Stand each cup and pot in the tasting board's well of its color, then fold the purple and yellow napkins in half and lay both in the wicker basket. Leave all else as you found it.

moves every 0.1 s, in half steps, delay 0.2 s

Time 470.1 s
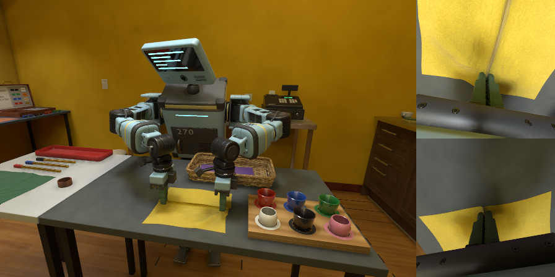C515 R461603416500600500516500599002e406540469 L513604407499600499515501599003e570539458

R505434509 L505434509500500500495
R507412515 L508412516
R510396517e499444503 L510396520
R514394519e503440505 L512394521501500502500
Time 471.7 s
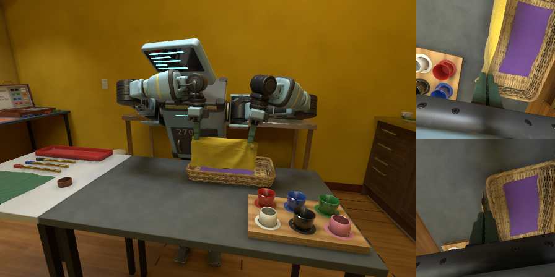C515 R492552458499600500516500599002e417510474 L543554449483599502517501599002e611525491

R534498613529500494500 L534500613533500501500
R526504615536500494500e514526492 L527506617537500496500
R523516615538500493500e510534489 L521518616538500493500
R520530610537500492500e506544487 L520530610538500493500
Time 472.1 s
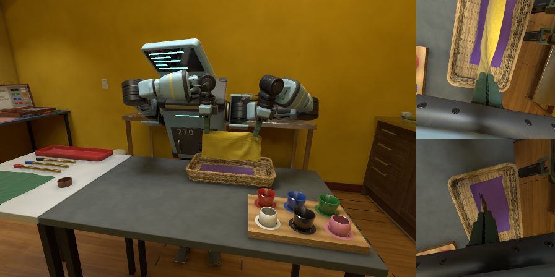C515 R501553485503597522517477596002e422512473 L551555477483595525517478596002e619529503

R514548585534500494500 L516548584535500495500
R510564555527500495500 L510564555527500495500
R503572517518500496500 L503572517518500496500
R498572485 L496570486
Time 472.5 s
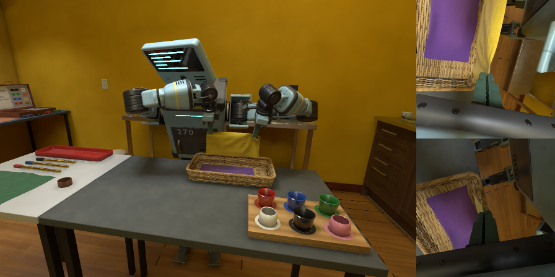C515 R503562501507591541516458589002e423523470 L554564492486589544516458589002e622534511

R492566460500500500500e488532496 L492564460498500501500
R489560448492500502500 L491558447492500502500
R489556443489500502500 L489556443489500502500e491502470
R489556443489500502500 L489556443489500502500e490500471
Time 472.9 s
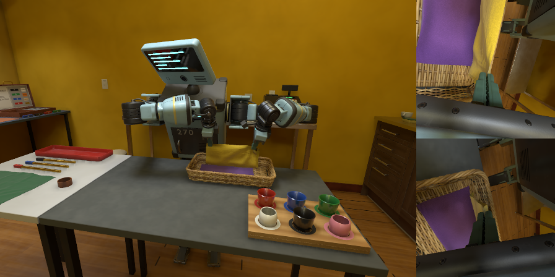C515 R502578493507591542515458589002e421531469 L553579484486588545516457589002e621536507

R489556443489500502500 L490554441488500503500
R489556443489500502500 L490554441488500503500
R491554442489500502500 L489554443489500502500
R490554445489500502500 L491552447489500502500
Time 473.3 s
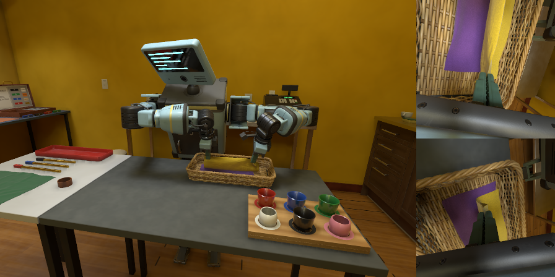C515 R500590480506593535516464592002e419536469 L550591471485591538517465592002e618537501

R490544457491500501500 L492542456491500501500
R494528471493500500500e500502500 L494528471493498500500
R498514485 L498514485
R500504496498500501500 L500504496498500501500
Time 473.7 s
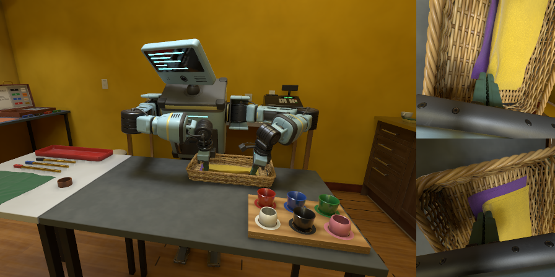C515 R498598472505595530516470594002e419539469 L549599464484593533517470594002e615539495

hold
hold
R500500500500500500514 L500502500500500500514
hold
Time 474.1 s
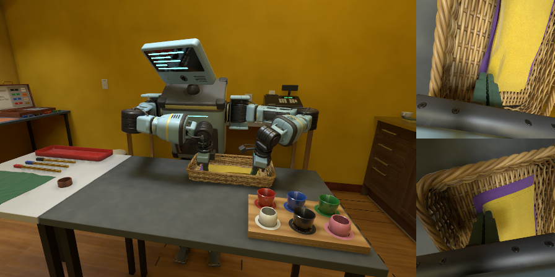C515 R498598472505595529516470594002e419539469 L549599463484593532517470594002e615539495

hold
hold
R500496500 L500496500
R500486496 L502484496
R499470491 L506468491
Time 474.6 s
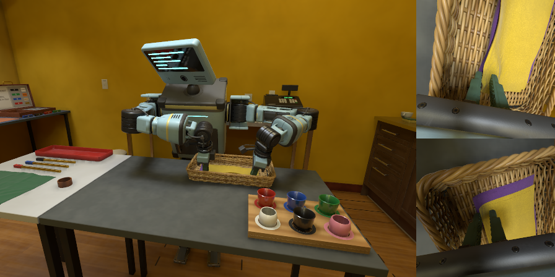C515 R498598472505595529516470594016e419539469 L549600463484593532517470594016e615539495

R498442485 L508442486
R499416482 L507416481
R499400487e500444504 L507398484
R498394492500500500540e503438505 L505394492500500500540e496466493
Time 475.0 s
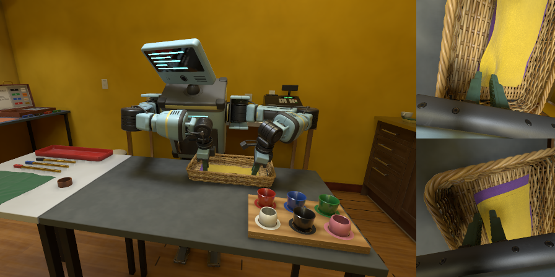C515 R498586469505595529516470594016e419533469 L550587460484593532517471594016e615536495

R500394496500500500540 L502396499500500500540e492464495
R500404500500500500540 L500404500500500500540e490466492
R500430500500500500540 L501430502502500499540
R500456500500500500530 L500456500502500499536
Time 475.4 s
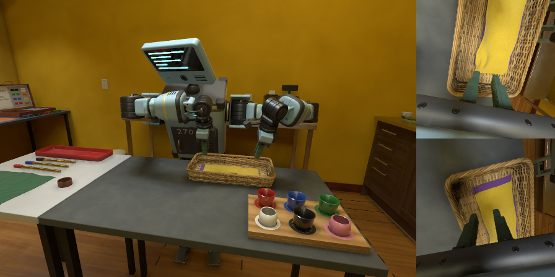C515 R497567468505596529516470594043e420522470 L551568459484593532516471594037e614529494

R500480500 L500480500
hold
hold
hold
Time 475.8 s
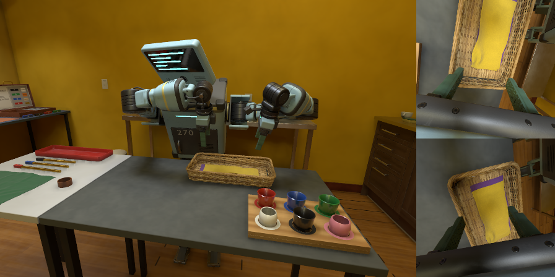C515 R497558468505596529516470594080e420519471 L551559459484593532516470594080e613527493

hold
hold
hold
hold
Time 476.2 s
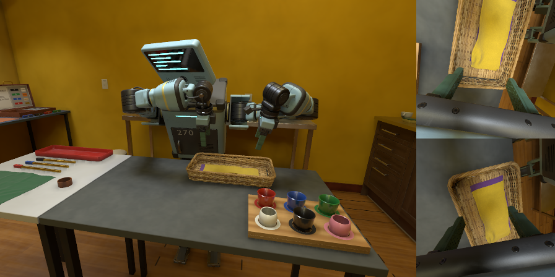C515 R497558468505596529516470594080e421519471 L551559459484593532516470594080e613527493

hold
hold
hold
hold
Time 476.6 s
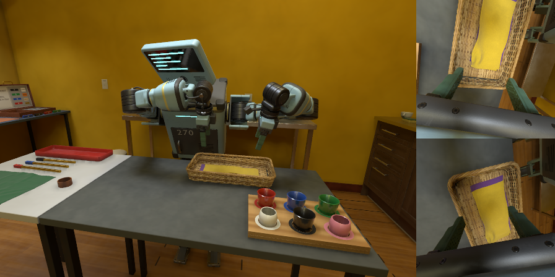C515 R497558468505596529516470594080e421519471 L551559459484593532516470594080e613527493

done
